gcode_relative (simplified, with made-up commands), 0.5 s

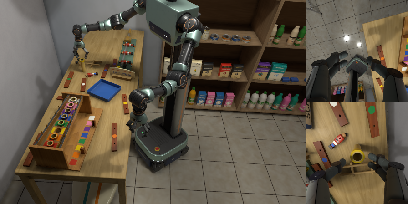R 466 -599 156, 0 0 -100, 65 -76 0, 52, tips 0 -35 145, 12 34 147, -12 34 146. L 590 453 292, 0 1 -100, 58 -82 -1, 45, tips 0 31 145, 12 -30 146, -12 -31 147. Base. Camera 1052 1132 1260, -46 -58 -67, -81 59 5

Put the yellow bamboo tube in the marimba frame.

T1 G91 G1 X0.9 Y0.8 Z-30.2 A-0.4 B0.6 C-0.5 S39.9
T1 M100 (thumb) 0.0 6.7 0.0
T1 M100 (index) 0.0 -7.7 0.0
T1 M100 (middle) 0.0 -8.1 0.0
T2 G91 G1 X0.1 Y0.1 Z-0.1 A0.0 B0.0 C0.0 S44.8
